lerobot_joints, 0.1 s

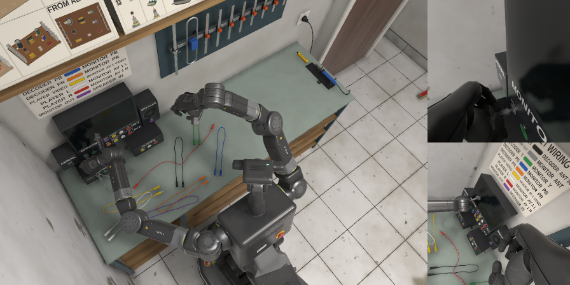R joints 149 -1 -71 45 -82 99 -154, 501 59 527, 0 0 -100, 87 50 0, 8, tips 18 31 106, 18 64 108, 7 43 74, -10 40 66, -22 39 60. L joints 92 39 -61 60 27 -88 113, 741 456 134, 50 0 -87, 2 -100 0, 1, tips 18 -35 106, 19 -56 108, 6 -45 63, -10 -43 56, -22 -41 51. Torso joints 135. Base. Camera -49 393 1604, 33 -30 -89, -58 -81 6
{"right_j1.pos": 149.4, "right_j2.pos": -0.6, "right_j3.pos": -71.0, "right_j4.pos": 45.3, "right_j5.pos": -82.4, "right_j6.pos": 98.7, "right_j7.pos": -154.3, "right_grip.pos": 8, "right_thumb_x.pos": 17.5, "right_thumb_y.pos": 30.6, "right_thumb_z.pos": 106.2, "right_index_x.pos": 18.0, "right_index_y.pos": 63.8, "right_index_z.pos": 108.0, "right_middle_x.pos": 6.6, "right_middle_y.pos": 43.3, "right_middle_z.pos": 74.3, "right_ring_x.pos": -9.9, "right_ring_y.pos": 40.1, "right_ring_z.pos": 66.4, "right_little_x.pos": -21.6, "right_little_y.pos": 39.0, "right_little_z.pos": 59.9, "left_j1.pos": 91.9, "left_j2.pos": 38.7, "left_j3.pos": -60.5, "left_j4.pos": 60.1, "left_j5.pos": 26.7, "left_j6.pos": -88.3, "left_j7.pos": 112.8, "left_grip.pos": 1, "left_thumb_x.pos": 17.6, "left_thumb_y.pos": -35.1, "left_thumb_z.pos": 106.0, "left_index_x.pos": 18.8, "left_index_y.pos": -56.5, "left_index_z.pos": 107.7, "left_middle_x.pos": 6.3, "left_middle_y.pos": -45.0, "left_middle_z.pos": 63.5, "left_ring_x.pos": -10.1, "left_ring_y.pos": -43.2, "left_ring_z.pos": 56.0, "left_little_x.pos": -21.5, "left_little_y.pos": -41.3, "left_little_z.pos": 50.9, "t1.pos": 135.4, "forward.pos": 0.0, "left.pos": 0.0, "turn_left.pos": 0.0}

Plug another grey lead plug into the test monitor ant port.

{"right_j1.pos": 149.4, "right_j2.pos": -0.6, "right_j3.pos": -71.0, "right_j4.pos": 45.2, "right_j5.pos": -82.5, "right_j6.pos": 98.7, "right_j7.pos": -154.4, "right_grip.pos": 9, "right_thumb_x.pos": 17.6, "right_thumb_y.pos": 30.9, "right_thumb_z.pos": 105.9, "right_index_x.pos": 18.1, "right_index_y.pos": 63.9, "right_index_z.pos": 108.1, "right_middle_x.pos": 6.6, "right_middle_y.pos": 43.3, "right_middle_z.pos": 74.5, "right_ring_x.pos": -9.9, "right_ring_y.pos": 40.2, "right_ring_z.pos": 66.5, "right_little_x.pos": -21.3, "right_little_y.pos": 39.1, "right_little_z.pos": 59.5, "left_j1.pos": 92.4, "left_j2.pos": 37.8, "left_j3.pos": -60.7, "left_j4.pos": 58.5, "left_j5.pos": 26.0, "left_j6.pos": -87.9, "left_j7.pos": 112.9, "left_grip.pos": 0, "left_thumb_x.pos": 18.1, "left_thumb_y.pos": -39.1, "left_thumb_z.pos": 104.4, "left_index_x.pos": 19.5, "left_index_y.pos": -51.8, "left_index_z.pos": 105.5, "left_middle_x.pos": 6.3, "left_middle_y.pos": -45.1, "left_middle_z.pos": 63.0, "left_ring_x.pos": -10.3, "left_ring_y.pos": -43.4, "left_ring_z.pos": 55.7, "left_little_x.pos": -21.5, "left_little_y.pos": -41.8, "left_little_z.pos": 51.1, "t1.pos": 135.4, "forward.pos": -0.1, "left.pos": 0.0, "turn_left.pos": 0.0}
